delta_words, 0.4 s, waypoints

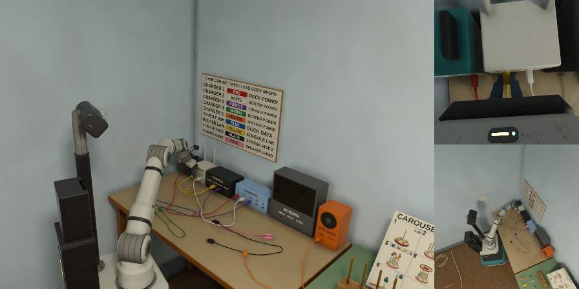R -110 927 1926, 30 91 29, 70 0 -72, 15. Base. Camera 970, 1 36 93, 100 -3 0

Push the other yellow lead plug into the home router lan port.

R down 2 tipaway 0 close 7 B500500500
